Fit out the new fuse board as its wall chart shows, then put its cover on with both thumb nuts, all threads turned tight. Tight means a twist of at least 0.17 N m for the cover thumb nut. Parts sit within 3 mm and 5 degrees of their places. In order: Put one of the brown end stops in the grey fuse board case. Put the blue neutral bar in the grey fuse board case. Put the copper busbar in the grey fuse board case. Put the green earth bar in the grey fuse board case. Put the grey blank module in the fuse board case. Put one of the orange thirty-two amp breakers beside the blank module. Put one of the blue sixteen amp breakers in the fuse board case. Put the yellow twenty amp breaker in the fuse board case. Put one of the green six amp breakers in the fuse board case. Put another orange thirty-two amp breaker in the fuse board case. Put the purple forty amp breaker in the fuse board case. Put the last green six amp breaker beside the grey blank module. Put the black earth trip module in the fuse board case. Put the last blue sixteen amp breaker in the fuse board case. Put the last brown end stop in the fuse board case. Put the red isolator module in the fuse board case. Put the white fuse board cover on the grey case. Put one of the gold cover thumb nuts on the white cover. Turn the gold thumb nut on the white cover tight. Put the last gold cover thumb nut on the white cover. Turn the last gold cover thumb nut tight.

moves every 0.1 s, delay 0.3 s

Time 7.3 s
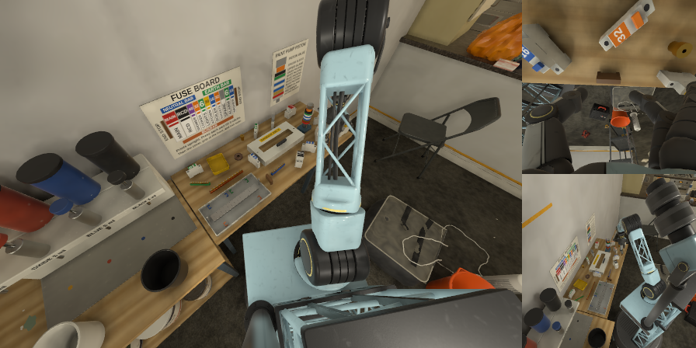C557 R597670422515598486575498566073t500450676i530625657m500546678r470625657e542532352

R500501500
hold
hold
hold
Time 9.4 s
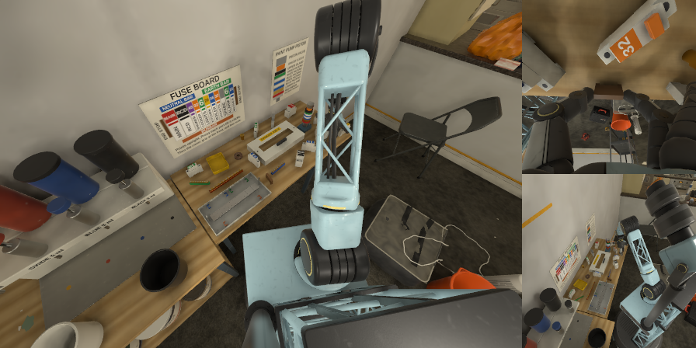C556 R596680423515598486575498566049t500462676i530625657m500535678r470625657e543537356

R500492500t500539484i500492506m500444470r500492506
R500483500i500492506r500492506
R500466500i500492505r500492505
R500453500i500492505r500492505
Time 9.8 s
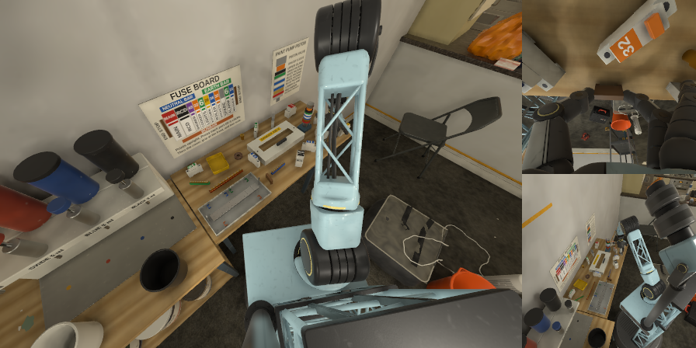C556 R596680423515598486575498566044t500465675i530618663m500532677r470618663e543537356

R499443500500501500500i500492505r500492505
R494445497500503500500i500492505r500492505
R477460485499510500500i500493504r500493504
R459478473499518500500
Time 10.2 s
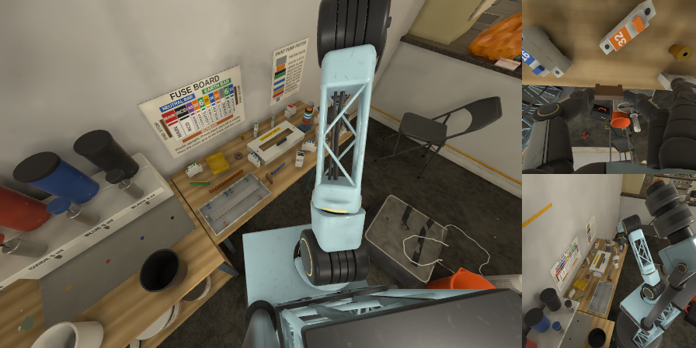C557 R596667423515598486575498566044t500465675i530608670m500532677r470608670e543531350

R447492465499523500500
R444497463499525500500i500498501r500498501
R443500462499525500500
R442501463499525501500
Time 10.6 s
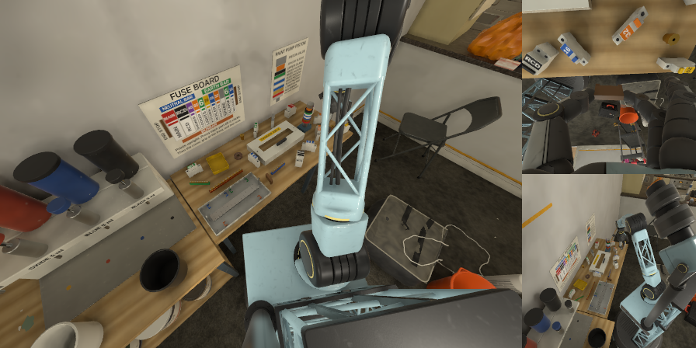C556 R587650417513598485583498555044t500465675i530600675m500532677r470600675e538522338

R443501462499525501500
R443500462499525501500
R443500462499525500500
R443500462499525500500
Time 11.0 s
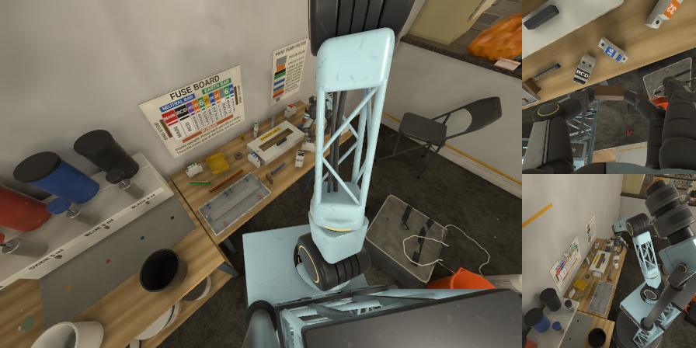C556 R564650402507598481597498523044t500465675i530598675m500532677r470598675e530515325

R443500462499525501500
R443500462499525501500
R444500462499525501500
R443501462499525501500
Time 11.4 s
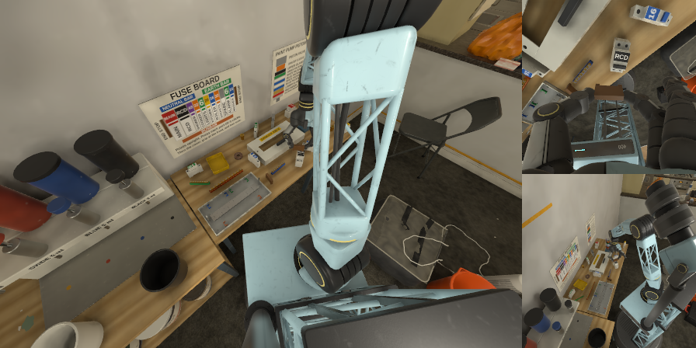C556 R541649386500598480599498488044t500465675i530598675m500532677r470598675e526509311

R443500462499525501500
R444501463500525501500
R449508466500523501500
R457517470500519501500
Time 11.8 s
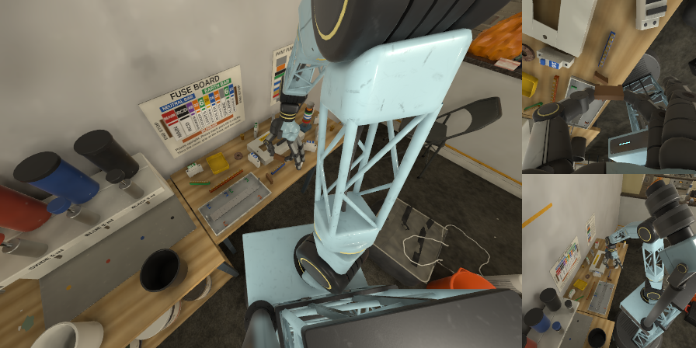C556 R518649370492598481589498454044t500465675i530598675m500532677r470598675e527505297

R474528482499512501500
R489537493
R498541500
R500540500
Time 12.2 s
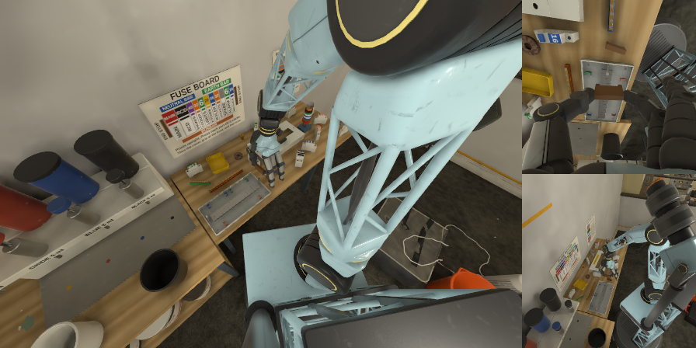C556 R497653356486598485570499428044t500465675i530598675m500532677r470598675e529503289

R501531499e477512521
R501521500e484509514
R500511500501500500500
R500505500
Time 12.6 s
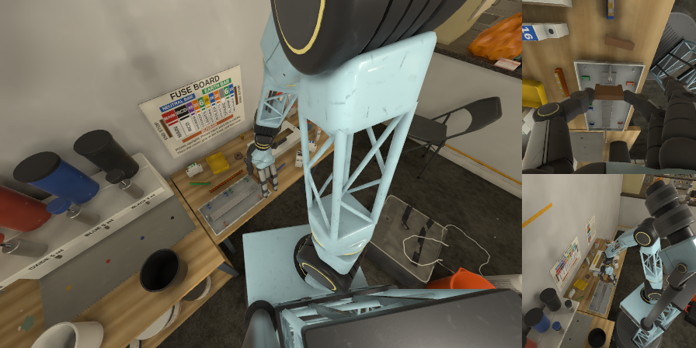C556 R494668354485598484566498425044t500465675i530598675m500532677r470598675e518507299

hold
hold
hold
R500505500
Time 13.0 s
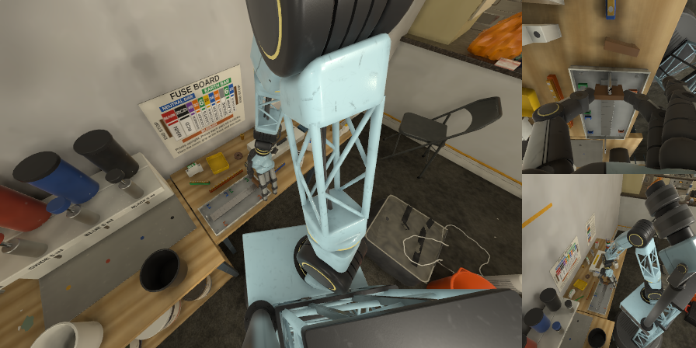C556 R494674354485598485566499425044t500465675i530598675m500532677r470598675e513509303

R500510499501501499500
R500509500
R500504499
hold
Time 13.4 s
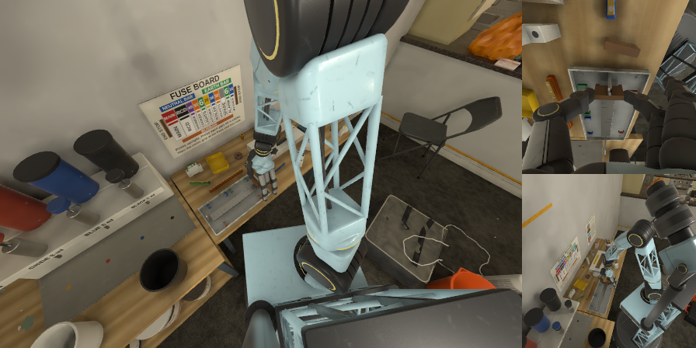C556 R494676354485598485567499425044t500465675i530598675m500532677r470598675e513510303

R501502499
R501502499
R501502499
R500505499
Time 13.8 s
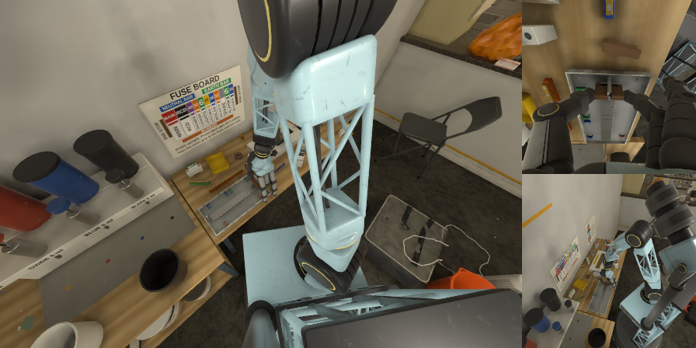C556 R494677354486598486566499425044t500465675i530598675m500532677r470598675e511511304

R500509499
R500512499
R500514499
R500514498
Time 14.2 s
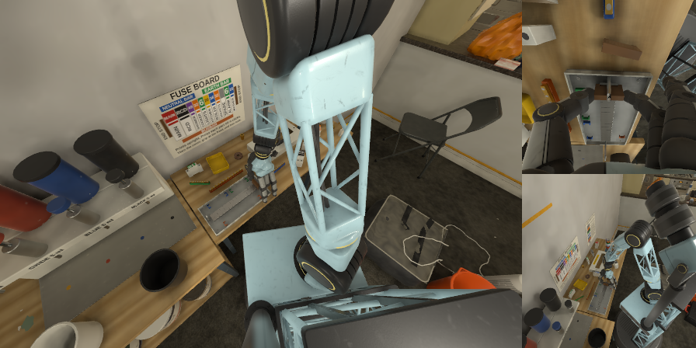C556 R494678354485598486566499425044t500465675i530598675m500533677r470598675e511511305

R500513498500500500500
hold
hold
R500507499500500500500
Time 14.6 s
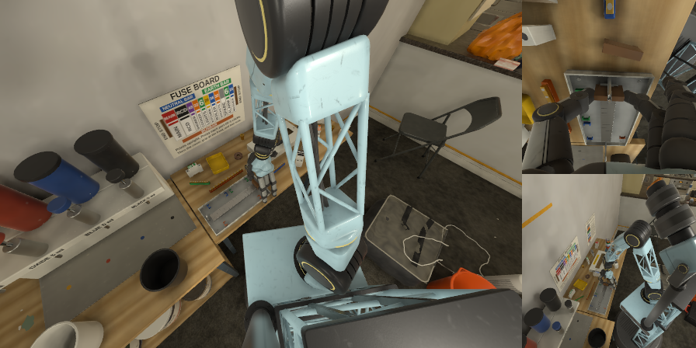C556 R494679354485598487566500425044t500465674i530598675m500533676r470598675e510511307

R500502500
R500500500
R500498501501500501500
R500498501
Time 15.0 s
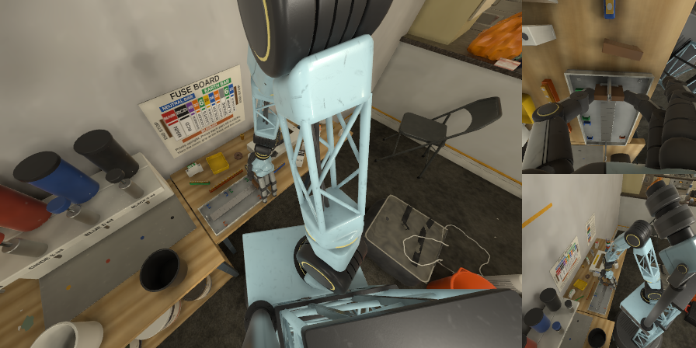C556 R494679354485598487566500425044t500465674i530598675m500532676r470598675e511511306

R500497501
hold
hold
Rt500520494m500469489
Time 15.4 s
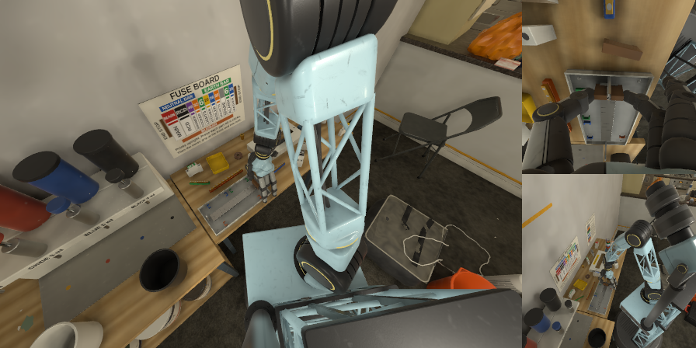C556 R494678354484598487566500425044t500465675i530598675m500532677r470598675e512511305

Rt500501500m500499500
Rt500499500m500500501
hold
Rt500499500m500499500
Rm500499499
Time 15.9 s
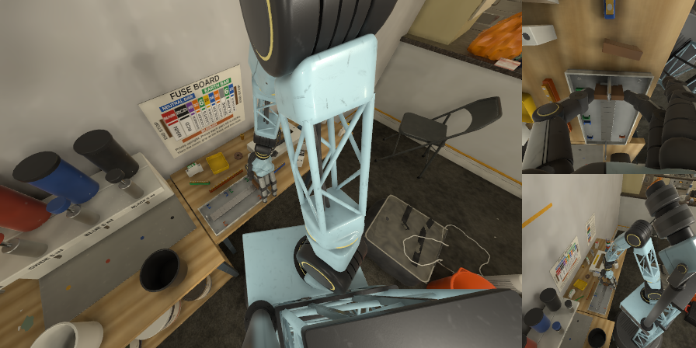C556 R494678354485598487566500425048t500464675i530598675m500534677r470598675e512511305

Rt500495500i500502499m500503499r500502499
Rt500494500i500514492m500505499r500514492
Ri500516490m500505500r500516490
Ri500515490r500515490
Rt500499501i500513490m500501501r500513490
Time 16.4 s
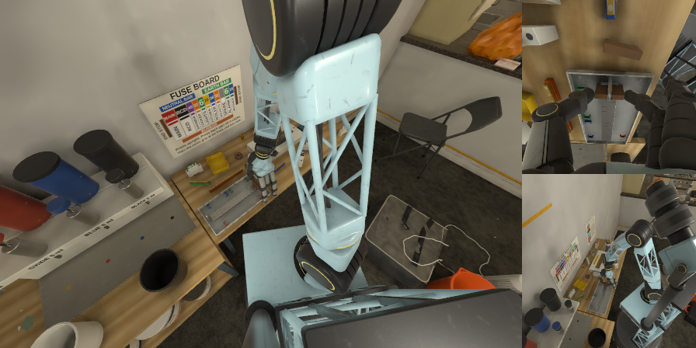C556 R494678354484598487566501425052t500462675i530598675m500537678r470598675e512510305

Ri500511491r500511491
Ri500508493r500508493
Ri500505496r500505496
hold
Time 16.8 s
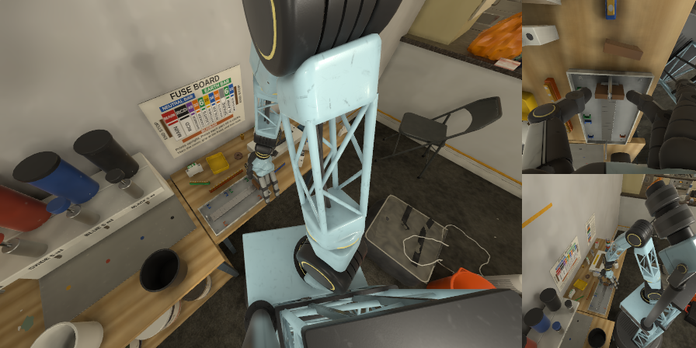C556 R494678354484598487566501425061t500457675i530616664m500541678r470616664e512510305

R500497500t500503500m500496500
R500491500t500507500m500493500
R505483504500500499500t500510500m500490500
R513476511501500497500t500512500m500489500
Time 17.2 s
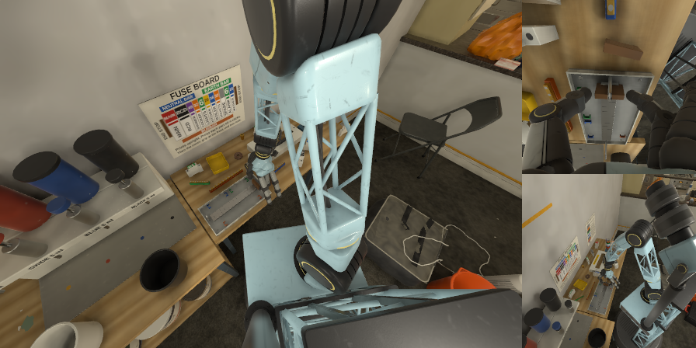C556 R494678354484598487566501425061t500457676i530625657m500541678r470625657e512510305

R523476522502499495500t500512500m500488500
R532482531503497493500t500512500m500488500
R539492538503497492500t500510497i500498502m500486495r500498502
R541499540504497491500t500501500i500500499m500499500r500500499
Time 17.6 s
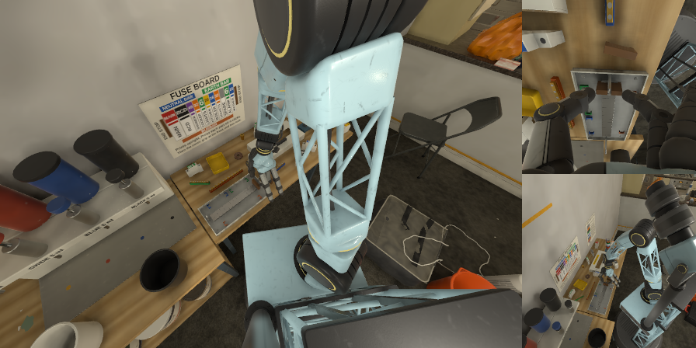C556 R497671356486598488566500425043t500465676i530625657m500532678r470625657e516508300

R539504537504498492500t500501500m500500501
R535510532504498493500t500506498i500499500m500492498r500499500
R526513524503498494500t500520493i500499501m500471487r500499501
R514514513t500501501i500505496m500501501r500505496
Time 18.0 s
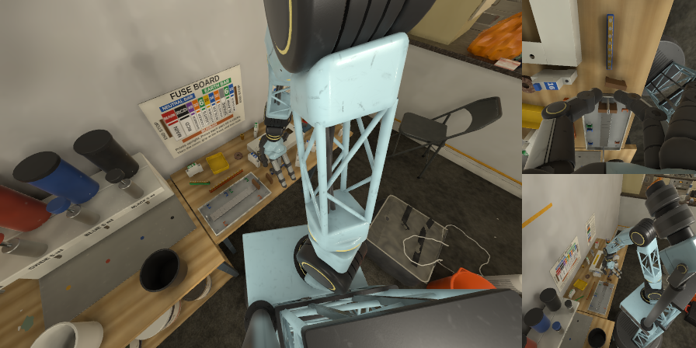C556 R511667371496600492569497427018t500477675i530624658m500518676r470624658e516509303

R504511504i500503497r500503497
R501506500i500505496r500505496
R500503500i500505496r500505496
Ri500505496m500502500r500505496
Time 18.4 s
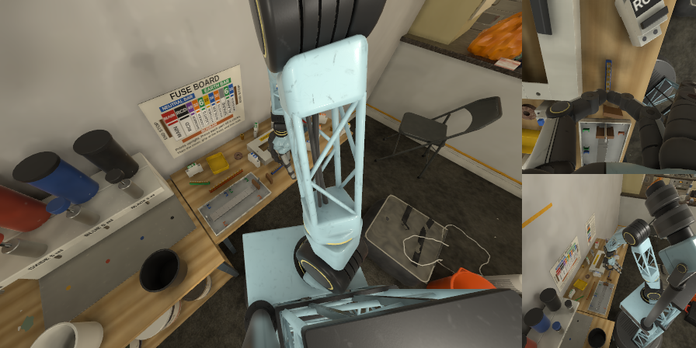C557 R522671381503600495570494429000t500485673i530620662m500506672r470620662e512513311

hold
Ri500501499
Rr500501499
R500504500
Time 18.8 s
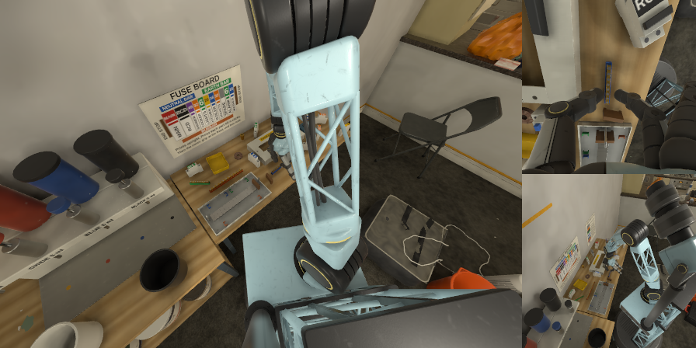C556 R522673381504600496570495429018t500478676i530624658m500520678r470624658e511514312

R500511500i500502498
R500516500
R500517501
R500513500
R500508500
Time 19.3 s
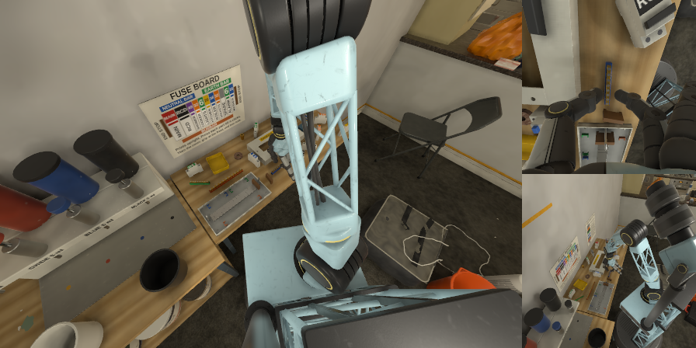C556 R522675381504600496570495429018t500478676i530623658m500520678r470623658e510514314

hold
hold
hold
Rt500504500i500502498m500497500
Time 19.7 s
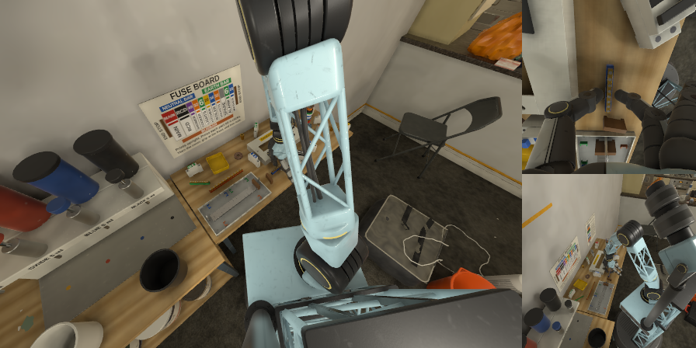C557 R522680381504600496570495429018t500478676i530623659m500520678r470623658e508517318

Rt500505500m500495500
Rt500505500
Rt500505500m500495500
Rt500505500m500495500
Rt500505500m500495500
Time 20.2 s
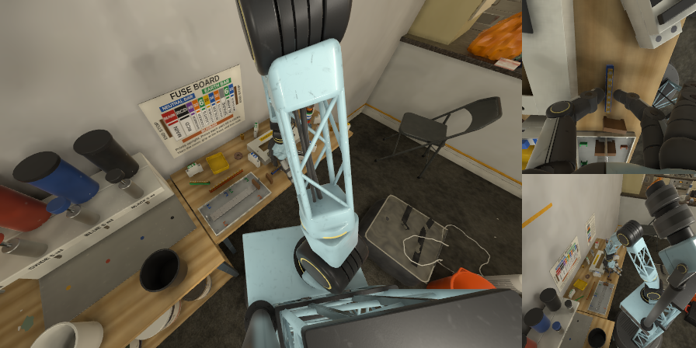C556 R522680381504600496570495429012t500481676i530622659m500517678r470623658e508517318

Rt500503500m500499500
Rt500507497i500501499m500489495r500499500
Rt500514493i500498502m500477489r500496503
Rt500520489i500494505m500469483r500493506
